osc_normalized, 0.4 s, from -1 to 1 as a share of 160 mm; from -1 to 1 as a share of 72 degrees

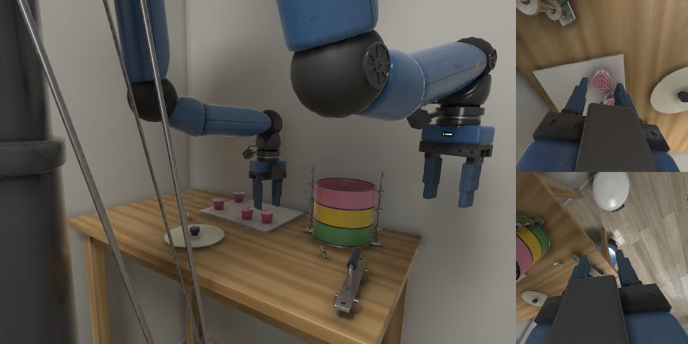R 509 -170 182, 0 0 -100, 0 -100 0, 50. L 411 262 67, 0 0 -100, -100 0 0, 50. Base. Camera -47 -449 317, 51 84 -19, 86 -51 2

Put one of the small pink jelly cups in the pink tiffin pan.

[0.000, 0.000, 0.000, 0.000, 0.000, 0.000, -0.06, 0.000, 0.001, -0.034, 0.000, 0.000, 0.000, -0.07, 0.000, 0.000, 0.000]
